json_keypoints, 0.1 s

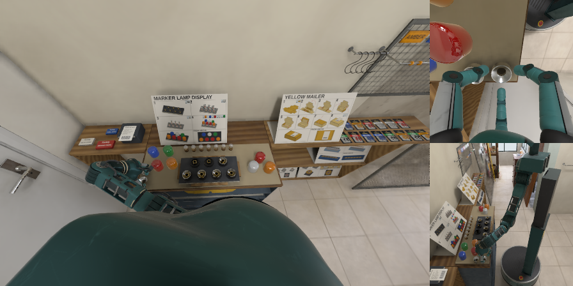R 172 484 52, 0 0 -100, -100 3 0, 53, tips 0 -35 152, 30 17 152, -30 17 153. Base. Head 25 55. Camera 95 31 759, 51 24 -82, 43 -90 0
{"arm": {"points": [172.0, 484.3, 172.1, 208.5, 483.1, 52.1, 135.4, 485.6, 52.1], "thumb": [0.0, -35.0, 152.5], "index": [30.0, 17.3, 152.1], "middle": [-30.2, 17.5, 152.6]}, "base": [0.0, 0.0, 0.000], "head": [0.445, 0.965]}

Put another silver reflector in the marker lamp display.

{"arm": {"points": [171.9, 484.1, 156.9, 207.0, 483.3, 37.0, 136.9, 485.7, 36.9], "thumb": [0.0, -32.0, 152.5], "index": [28.0, 16.3, 152.1], "middle": [-27.2, 15.4, 152.6]}, "head": [0.443, 0.965]}
